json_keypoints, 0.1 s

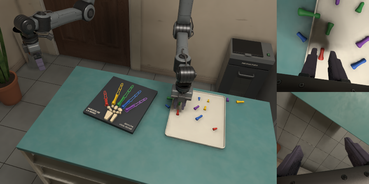R 583 -276 187, 0 1 -100, 52 85 0, 94. L 368 408 45, 0 0 -100, -34 94 0, 27. Base. Camera 1099 608 892, -60 -36 -72, -51 86 0
{"right": {"points": [583.3, -277.1, 307.1, 553.7, -325.1, 186.8, 613.0, -227.8, 187.3]}, "left": {"points": [368.8, 407.5, 165.3, 360.4, 429.8, 45.4, 376.5, 385.5, 45.3]}, "base": [0.0, 0.0, 0.000]}

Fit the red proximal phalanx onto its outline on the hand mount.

{"left": {"points": [368.8, 407.5, 160.3, 360.4, 429.8, 40.4, 376.5, 385.5, 40.3]}}
